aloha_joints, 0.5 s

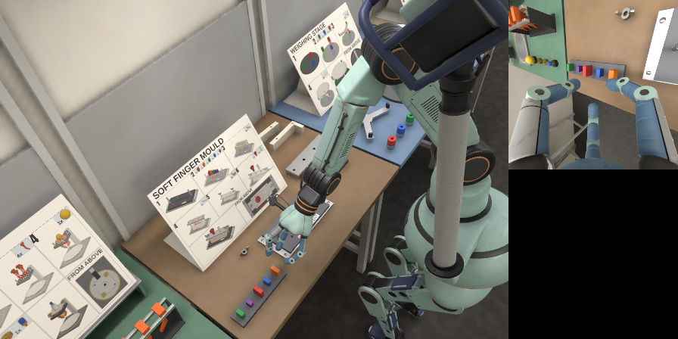R joints -47 21 132 -39 -18 -154, 258 410 124, 17 60 -78, -45 -66 -60, 45, tips 0 -31 147, 26 15 147, -26 15 147. Torso joints 235. Base. Camera -185 866 1146, 50 -47 -73, -77 -63 -12
[-0.812, 0.367, 2.312, -0.688, -0.315, -2.685, 0.32, 0.000, -0.031, 0.147, 0.026, 0.015, 0.147, -0.026, 0.015, 0.147, 0.235, 0.000, 0.000, 0.000]

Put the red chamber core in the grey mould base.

[-0.798, 0.621, 2.099, -0.918, -0.569, -2.871, 0.32, 0.000, -0.031, 0.147, 0.027, 0.015, 0.147, -0.027, 0.015, 0.147, 0.235, 0.000, 0.000, 0.000]
